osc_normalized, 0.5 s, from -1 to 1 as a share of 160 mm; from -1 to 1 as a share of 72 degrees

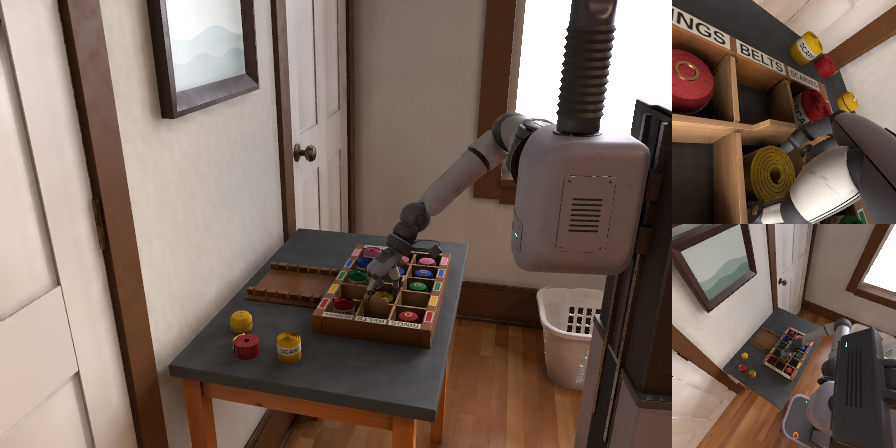R 361 -279 38, 0 -1 -100, 80 60 0, 37, tips 13 5 104, 12 72 105, 5 38 53, -8 36 47. Base. Camera 281 902 679, 14 -92 -36, -99 -15 -2

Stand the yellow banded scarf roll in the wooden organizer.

[0.144, 0.178, 0.289, 0.002, 0.005, 0.034, 0.03, 0.000, 0.000, 0.000, 0.000, 0.000, 0.000, 0.000, 0.000, 0.032, 0.000, -0.014, 0.034, 0.000, 0.000, 0.000]
